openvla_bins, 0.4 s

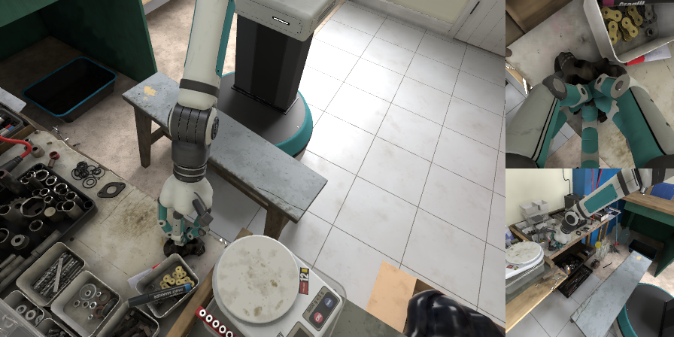R -146 142 615, -18 87 45, -89 -34 31, 3, tips 0 -7 142, 10 -5 144, 7 8 144, -6 9 144, -9 -5 144. Camera 1259, 9 -55 -83

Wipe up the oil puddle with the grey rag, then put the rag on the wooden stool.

137 138 122 129 125 124 36 128 128 128 128 128 128 128 128 128 128 128 128 128 128 128
